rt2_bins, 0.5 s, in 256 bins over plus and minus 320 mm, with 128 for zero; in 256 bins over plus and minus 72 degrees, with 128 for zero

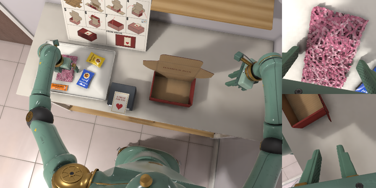R 549 -234 1012, -1 30 -95, 97 -24 -8, 29. L 502 533 821, 2 0 -100, 6 -100 0, 107. Base. Camera 217 68 1923, 21 5 -98, 21 -98 -1

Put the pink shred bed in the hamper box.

0 128 128 128 128 128 128 187 128 128 128 128 128 128 91 128 128 128
